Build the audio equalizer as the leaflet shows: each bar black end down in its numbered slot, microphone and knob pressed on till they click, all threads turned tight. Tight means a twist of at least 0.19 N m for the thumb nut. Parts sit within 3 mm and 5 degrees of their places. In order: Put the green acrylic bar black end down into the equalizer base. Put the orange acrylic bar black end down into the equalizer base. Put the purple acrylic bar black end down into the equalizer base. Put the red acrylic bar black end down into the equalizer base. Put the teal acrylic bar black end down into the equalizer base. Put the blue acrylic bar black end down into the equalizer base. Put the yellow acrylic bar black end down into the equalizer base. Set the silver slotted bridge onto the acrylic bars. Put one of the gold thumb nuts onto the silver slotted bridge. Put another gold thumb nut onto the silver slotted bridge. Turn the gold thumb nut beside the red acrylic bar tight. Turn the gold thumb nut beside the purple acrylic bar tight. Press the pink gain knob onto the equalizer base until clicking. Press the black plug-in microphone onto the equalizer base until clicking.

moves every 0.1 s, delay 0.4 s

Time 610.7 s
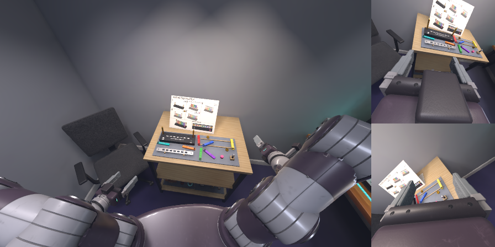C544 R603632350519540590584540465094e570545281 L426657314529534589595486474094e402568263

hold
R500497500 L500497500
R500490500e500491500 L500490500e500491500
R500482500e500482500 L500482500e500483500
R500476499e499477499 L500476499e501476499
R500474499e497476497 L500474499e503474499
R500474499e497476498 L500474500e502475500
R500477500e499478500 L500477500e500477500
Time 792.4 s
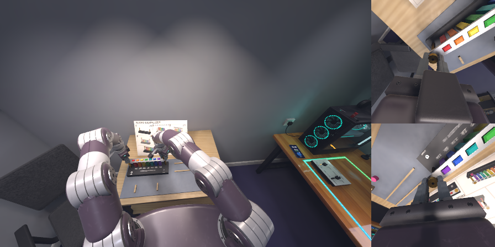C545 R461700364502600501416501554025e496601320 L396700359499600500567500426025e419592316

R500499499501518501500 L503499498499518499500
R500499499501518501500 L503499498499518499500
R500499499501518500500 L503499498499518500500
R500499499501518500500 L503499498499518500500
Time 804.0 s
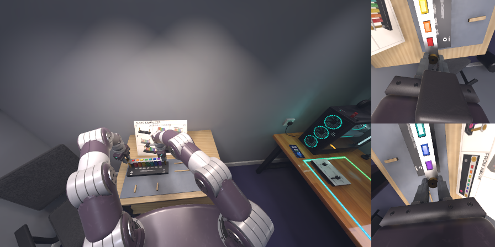C545 R460700365502600500493500600027e496603321 L396700359499600500476500403024e419592316

R502489498501499501500 L502489498
R502478498502498502500 L502481496501498501500
R505474496504493505500 L505480488504493502500
R510479492507486507500 L508484477507487502500
R516488488510481508500 L511486468509481502500
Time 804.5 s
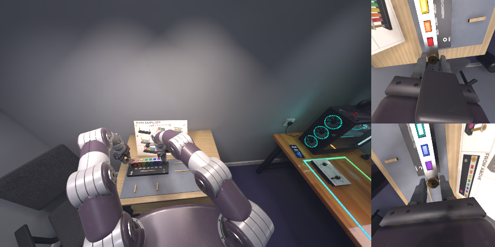C545 R460699364502600500493500600034e496601320 L396700359499600500477500403034e419590315

R521497485511477508500 L513485463511477502500
R527505483511476505500 L515485460512475502500
R530511482512476502500 L515486460512476502500
R532513480512477499500e507496497 L514486462511478501500e515482466
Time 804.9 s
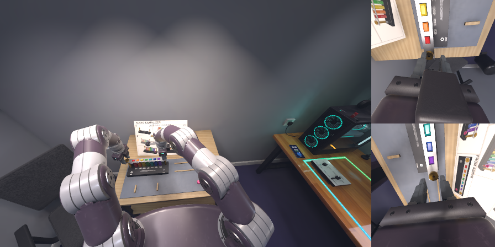C545 R462691363495600506482493598034e500590318 L398693354497600506486505401034e421582311

R534513480512478497500 L513487463510479500500
R538513478512479495500 L512489467509481499500
R543514476512478493500 L510491473508485499500
R547514475512479489500 L506495483505491500500
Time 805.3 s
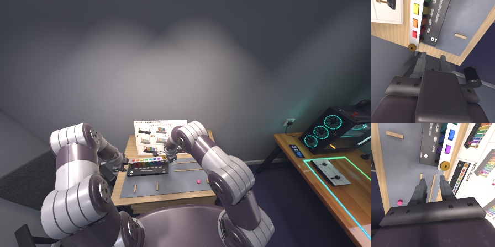C544 R472693357483597520451474583034e506580314 L403687339489597521521523405034e425569299

R547514474511479487500 L503498492502496500500
R547515474510480485500 Le521518463
R546516473509480483500 Le521518464
R544520473506481481500e506522497 Le518515468
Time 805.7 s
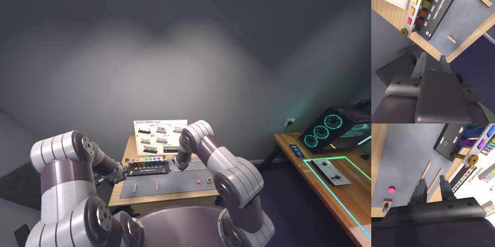C544 R490699347481593533423466554034e512579314 L408682325481593532547537420034e432563286

R542525474503482481500 Le521518464
R533526481501487484500 Le521518464
R521523489499492489500 Le521518464
R510517496499496494500 Le521519464
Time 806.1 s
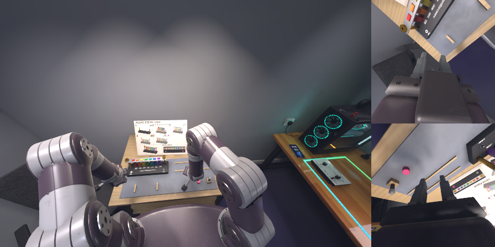C544 R510706336491590542405480523034e515586314 L409682324481593532548537421034e432563285

R504510500 Le521519464
R501504501 Le521519464
Le521519464
R500500499 Le521518464
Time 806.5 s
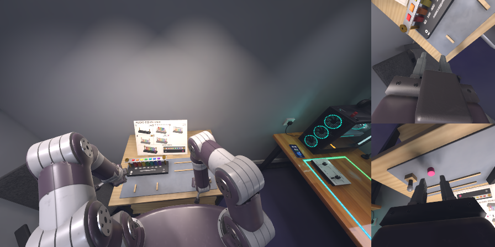C544 R522716330502591542400499505034e515596317 L409682324481593532548537421034e432562285

Le521519464
Le521519464
Le521518464
hold
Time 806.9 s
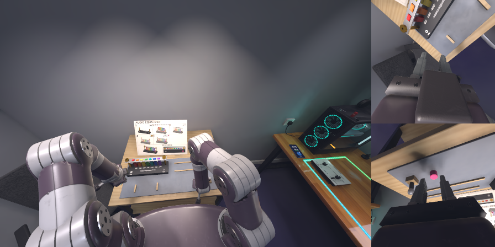C544 R522718330502591542400500505034e515598317 L409682324481593532548537421034e432562285

hold
R501501500500500500503
R501507504
R501514507501500501500
R501518508
R501518508
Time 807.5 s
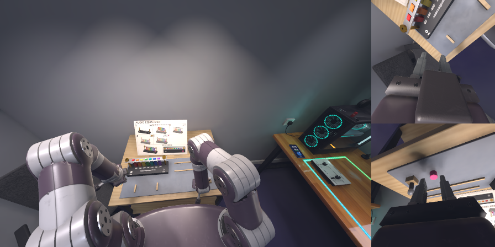C544 R522718330502591542400500505034e515598317 L409682324481593532548537421034e432562285

R501514506
R501508503
hold
R500500500
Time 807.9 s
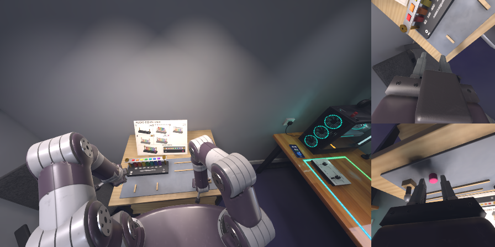C544 R522725334502590543400500505037e516603319 L409682324481593532548537421034e432562285

hold
hold
R501499499500500500463
hold
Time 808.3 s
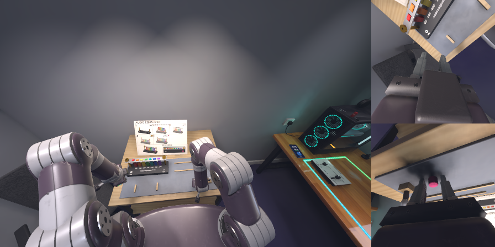C544 R522728335502590543400499505037e517607320 L409682324481593532548537421034e432562285

hold
hold
R500498499
R498491500500499500500
R493484502501497500500
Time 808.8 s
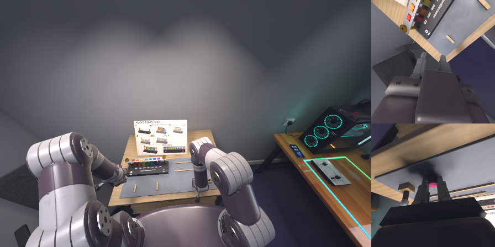C544 R522728335502590543400499505023e517607320 L409682324481593532548537421034e432562285

R479484506501494500500
R465488510500490500500
R456490513500486500500
R451489515500485500500
R450488515500485500500
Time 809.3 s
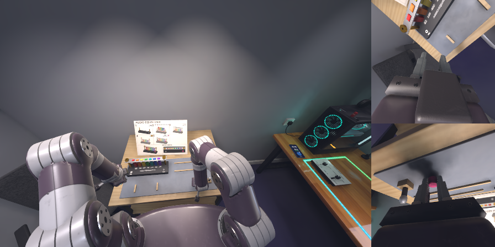C544 R521725336501590543400500503023e516604319 L409682324481593532548537421034e432562285

R450488514500484501500
R450488514500484501500
R450488515499484501500
R449488515499484501500
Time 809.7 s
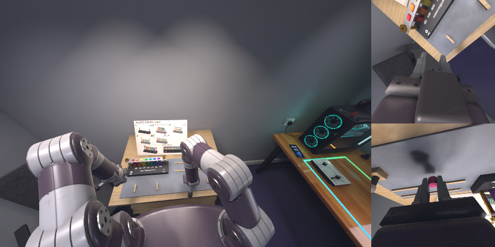C544 R500719342493590543401501483023e505597315 L409682324481593532548537421034e432562285

R450488514500484501500
R455489513500486500500
R460491511500488500500
R473499508500491501500
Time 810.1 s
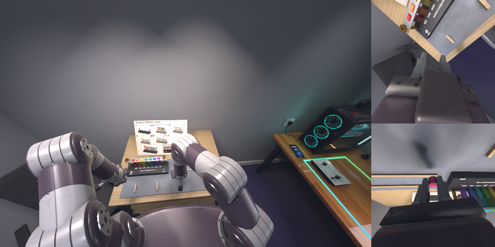C544 R479714348483590539408500461023e499595313 L409682324481593532548537421034e432562285

R486507504501495501500
R496508501
R500505500
R501502499
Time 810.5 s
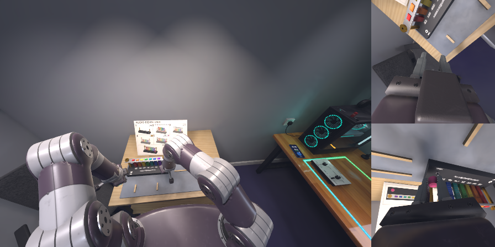C544 R462711352477591536416501445023e494595313 L409682324481593532548537421034e432562285

R501501499
hold
hold
hold
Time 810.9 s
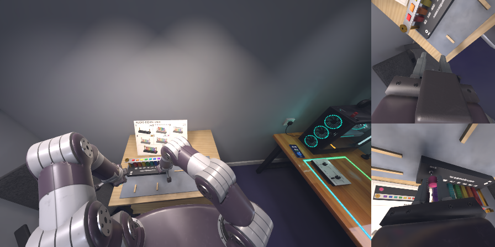C544 R458714353475590535419501442023e493599313 L409682324481593532548537421034e432562285

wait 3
R502500500
R502502500
R503504500499500500500
R503504500
R502504500
